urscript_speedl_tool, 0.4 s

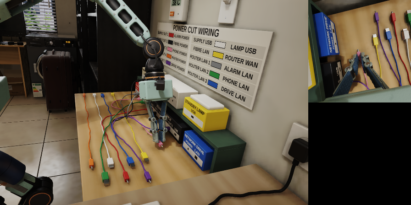R 43 347 596, 14 95 -29, -91 0 -42, 11. Camera 1129, 3 36 93, 100 -8 0

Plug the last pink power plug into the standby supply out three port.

speedl(in_tool([0.056, -0.002, -0.165, 0.21, 0.00, -0.56]), a=5)
rq_move(255)
